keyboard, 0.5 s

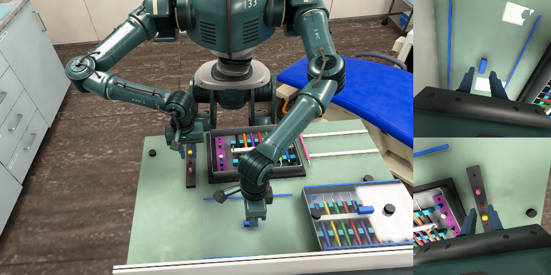R -117 735 629, 0 100 0, -100 0 -4, 26. L 63 737 404, 0 100 0, -1 0 100, 34. Base. Camera 1647, -6 72 69, 100 8 0

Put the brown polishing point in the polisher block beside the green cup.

R> f17
